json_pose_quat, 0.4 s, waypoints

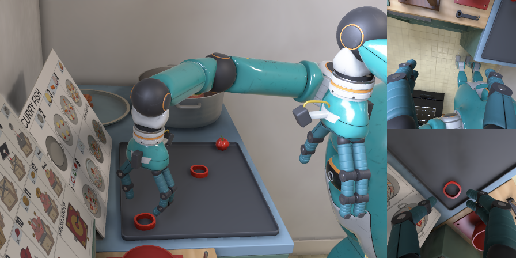R 614 -12 70, 0 -3 -100, -72 69 -2, 58, tips 0 -38 145, 12 37 147, -12 37 147. L 376 244 264, 0 0 -100, 0 -100 0, 126, tips 0 75 145, 12 -74 147, -12 -74 147. Base. Camera 776 783 651, -27 -85 -45, -96 26 8
{"right": {"position": [0.614, -0.012, 0.070], "rotation": [0.005, 0.393, -0.920, 0.015], "gripper": 0.058, "thumb": [0.000, -0.038, 0.145], "index": [0.012, 0.037, 0.147], "middle": [-0.012, 0.037, 0.147]}, "left": {"position": [0.376, 0.244, 0.264], "rotation": [0.001, 1.000, 0.001, 0.000], "gripper": 0.126, "thumb": [0.000, 0.075, 0.145], "index": [0.012, -0.074, 0.147], "middle": [-0.012, -0.074, 0.147]}, "base": [0.000, 0.000, 0.000]}

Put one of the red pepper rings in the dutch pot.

{"right": {"position": [0.612, -0.012, 0.024], "rotation": [0.003, 0.393, -0.920, 0.011]}}
